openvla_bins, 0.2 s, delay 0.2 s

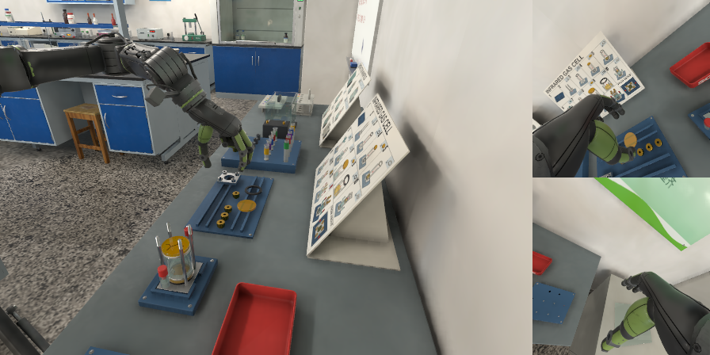R -298 15 56, -2 88 48, 90 22 -38, 96, tips 15 -12 123, 21 106 124, 4 106 125, -13 107 122, -28 104 102. L -91 -31 673, 2 86 51, -99 -6 13, 62, tips 15 -8 124, 24 -85 125, 7 -85 125, -10 -40 66, -21 -40 59. Base. Camera 467, 1 -88 -48

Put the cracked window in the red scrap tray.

128 128 128 128 128 128 255 128 128 128 128 128 128 128 128 128 128 128 128 128 128 128 112 149 92 129 125 127 165 128 128 128 128 128 128 128 128 128 128 128 128 128 128 128 128 128 128
